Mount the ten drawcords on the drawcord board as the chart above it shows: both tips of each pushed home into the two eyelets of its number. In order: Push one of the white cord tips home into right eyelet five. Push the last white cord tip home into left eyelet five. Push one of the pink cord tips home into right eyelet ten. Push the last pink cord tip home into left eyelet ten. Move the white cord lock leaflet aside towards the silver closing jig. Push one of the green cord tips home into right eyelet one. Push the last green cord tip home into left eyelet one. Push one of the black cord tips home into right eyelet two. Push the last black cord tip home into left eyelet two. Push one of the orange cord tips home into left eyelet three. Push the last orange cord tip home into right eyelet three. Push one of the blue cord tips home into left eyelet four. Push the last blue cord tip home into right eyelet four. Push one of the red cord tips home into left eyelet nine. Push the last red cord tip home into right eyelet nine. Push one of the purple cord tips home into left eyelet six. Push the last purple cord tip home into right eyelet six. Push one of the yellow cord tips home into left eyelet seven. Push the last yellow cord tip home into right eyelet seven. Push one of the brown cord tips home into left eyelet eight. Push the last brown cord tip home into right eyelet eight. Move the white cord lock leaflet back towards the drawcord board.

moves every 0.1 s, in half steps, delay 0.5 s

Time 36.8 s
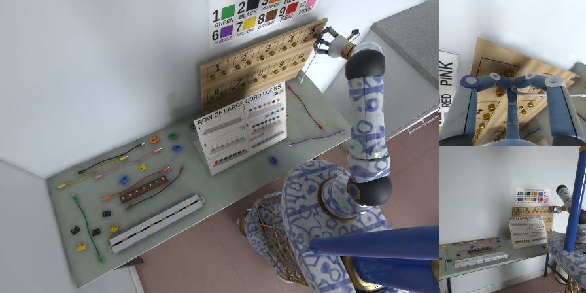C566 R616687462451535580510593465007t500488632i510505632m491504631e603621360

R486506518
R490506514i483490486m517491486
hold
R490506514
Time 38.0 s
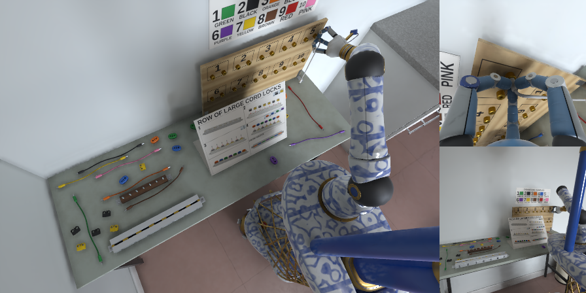C566 R615687464451532581508594468007t500489630i510506630m490505630e603622361

R508500489t500493501i506503500
R510498484m495503501
R513498478i503501501m497502501e495492495
R516498471
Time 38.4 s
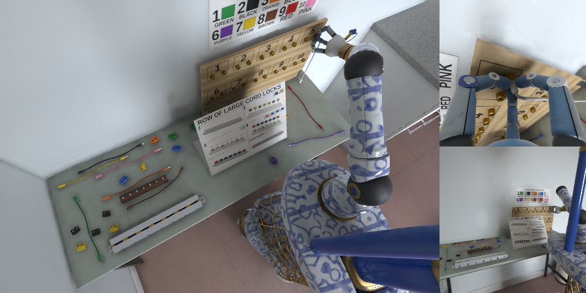C566 R615688465451532581508594467011t500486631i512507632m489506631e603622361

R516492469493500497500t500500501
R514484472487500492500
R505470479478500485500
R496460484472498476500
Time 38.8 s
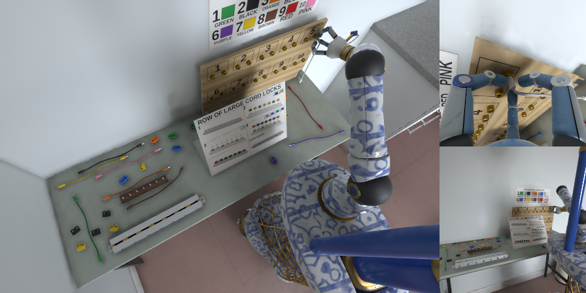C566 R616688462451532581508594467024t500480632i517510632m483509632e603621360

R499448482474492461500
R506442475480482446500e466466461
R515440465490468433500e464474463
R519448461499454421500
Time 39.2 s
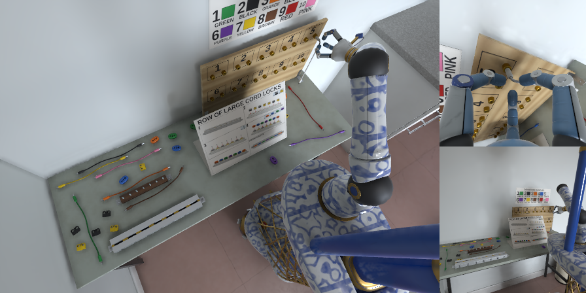C566 R620686456453539579512591461025t500479633i518510632m482510632e602615356

R515476465503442421500
R511510476505436424500
R503552493510430430500e479518511
R495582505510426434500
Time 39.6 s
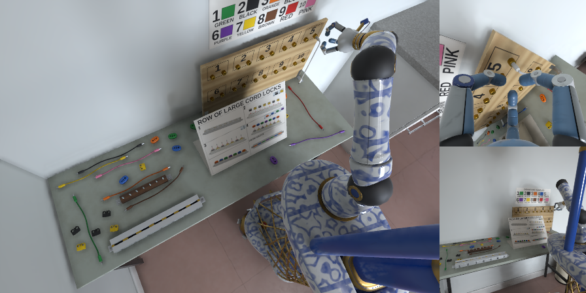C566 R620675451463564567542576451025t500479633i518510632m482510632e596607347

R492598511511424438500
R494602513512424442500
R494602511510424442500e489546534
R490602512508422442500e485552535
